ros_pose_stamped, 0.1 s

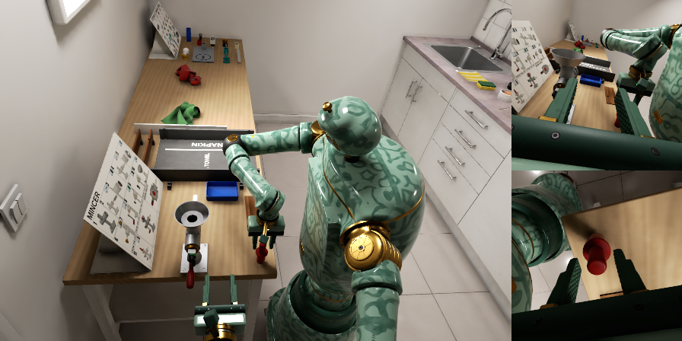R 288 -1 893, 0 0 -100, 100 2 0, 44. L 431 232 1060, 1 -100 0, -100 -1 0, 50. Base. Camera 439 691 1811, -11 -75 -65, -99 7 8
right_pose: {position: {x: 0.2885, y: -0.0014, z: 0.8929}, orientation: {x: -0.701, y: -0.713, z: -0.002, w: 0.001}}
right_gripper: {position: 0.0440}
left_pose: {position: {x: 0.4314, y: 0.2317, z: 1.0603}, orientation: {x: 0.503, y: -0.498, z: 0.502, w: 0.497}}
left_gripper: {position: 0.0499}
base: {forward: 0.0000, left: 0.0000, turn_left: 0.000}

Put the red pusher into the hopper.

right_pose: {position: {x: 0.2888, y: -0.0012, z: 0.8900}, orientation: {x: -0.701, y: -0.713, z: -0.002, w: 0.001}}
left_pose: {position: {x: 0.4317, y: 0.2317, z: 1.0600}, orientation: {x: 0.503, y: -0.498, z: 0.502, w: 0.497}}
base: {forward: 0.0000, left: 0.0001, turn_left: 0.000}
